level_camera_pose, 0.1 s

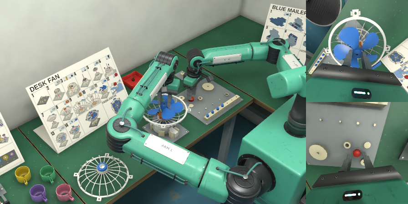R 201 1128 1357, 0 100 0, -54 0 -84, 36. L 62 1018 1170, 0 100 1, -96 0 27, 29. Base. Camera 1168, 1 65 76, 100 -1 0
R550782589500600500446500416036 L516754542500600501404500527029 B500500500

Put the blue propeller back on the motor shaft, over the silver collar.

L516756542500600500405500531000
